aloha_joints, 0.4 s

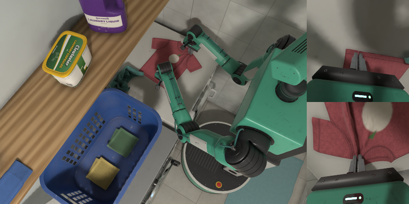R joints 12 7 12 93 4 -106 86, 524 -381 14, 0 -1 -100, 99 -14 0, 4. L joints 32 -10 -43 67 15 -96 -53, 566 -84 15, 1 -1 -100, 99 -12 1, 3. Torso joints 816. Base. Camera 279 513 1403, 19 -31 -93, -87 -49 -2
[0.558, -0.168, -0.753, 1.164, 0.262, -1.671, -0.933, 0.03, 0.203, 0.120, 0.210, 1.625, 0.068, -1.849, 1.497, 0.04, 0.816, 0.000, 0.000, 0.000]

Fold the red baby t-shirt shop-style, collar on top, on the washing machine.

[0.559, -0.168, -0.753, 1.166, 0.263, -1.675, -0.933, 0.02, 0.206, 0.120, 0.209, 1.627, 0.066, -1.857, 1.497, 0.05, 0.816, 0.000, 0.000, 0.000]
